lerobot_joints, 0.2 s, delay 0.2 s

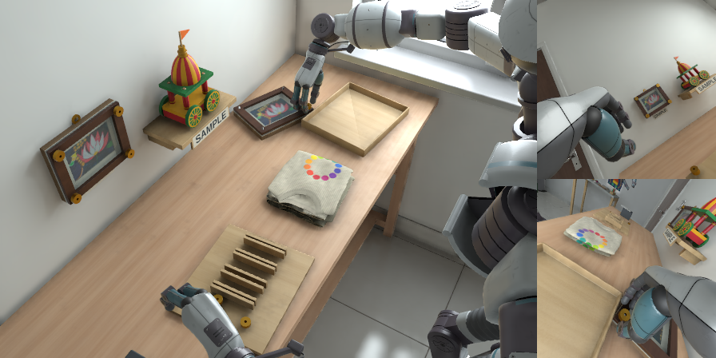R joints 90 54 -84 59 124 -69 -90, 766 -455 55, 0 0 -100, 14 99 0, 36, tips 22 30 153, 33 87 155, 9 86 154. L joints 122 112 -130 129 -81 -20 150, 533 472 247, 75 -15 -64, -63 13 -77, 24, tips 21 -35 153, 30 -80 155, 6 -80 155. Torso joints 490. Base. Camera 115 820 1112, 38 -60 -71, -85 -53 -1
{"right_j1.pos": 89.9, "right_j2.pos": 53.6, "right_j3.pos": -83.6, "right_j4.pos": 58.7, "right_j5.pos": 123.7, "right_j6.pos": -69.4, "right_j7.pos": -89.8, "right_grip.pos": 30, "right_thumb_x.pos": 21.5, "right_thumb_y.pos": 29.7, "right_thumb_z.pos": 153.4, "right_index_x.pos": 33.2, "right_index_y.pos": 86.6, "right_index_z.pos": 154.6, "right_middle_x.pos": 8.9, "right_middle_y.pos": 86.0, "right_middle_z.pos": 154.5, "left_j1.pos": 122.2, "left_j2.pos": 112.4, "left_j3.pos": -129.5, "left_j4.pos": 128.9, "left_j5.pos": -81.2, "left_j6.pos": -19.9, "left_j7.pos": 150.4, "left_grip.pos": 21, "left_thumb_x.pos": 21.4, "left_thumb_y.pos": -35.3, "left_thumb_z.pos": 153.3, "left_index_x.pos": 30.2, "left_index_y.pos": -79.9, "left_index_z.pos": 154.5, "left_middle_x.pos": 6.2, "left_middle_y.pos": -80.4, "left_middle_z.pos": 154.7, "t1.pos": 489.7, "forward.pos": 0.0, "left.pos": 0.0, "turn_left.pos": 0.0}

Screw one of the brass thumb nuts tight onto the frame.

{"right_j1.pos": 90.8, "right_j2.pos": 49.8, "right_j3.pos": -83.7, "right_j4.pos": 52.5, "right_j5.pos": 123.3, "right_j6.pos": -78.6, "right_j7.pos": -101.5, "right_grip.pos": 31, "right_thumb_x.pos": 21.3, "right_thumb_y.pos": 29.3, "right_thumb_z.pos": 153.4, "right_index_x.pos": 33.2, "right_index_y.pos": 86.5, "right_index_z.pos": 154.6, "right_middle_x.pos": 8.9, "right_middle_y.pos": 86.8, "right_middle_z.pos": 154.4, "left_j1.pos": 122.2, "left_j2.pos": 112.5, "left_j3.pos": -129.4, "left_j4.pos": 129.0, "left_j5.pos": -81.2, "left_j6.pos": -19.8, "left_j7.pos": 150.3, "left_grip.pos": 20, "left_thumb_x.pos": 21.3, "left_thumb_y.pos": -34.9, "left_thumb_z.pos": 153.3, "left_index_x.pos": 30.2, "left_index_y.pos": -79.9, "left_index_z.pos": 154.5, "left_middle_x.pos": 6.2, "left_middle_y.pos": -80.5, "left_middle_z.pos": 154.8, "t1.pos": 489.4, "forward.pos": 0.0, "left.pos": 0.0, "turn_left.pos": 0.0}
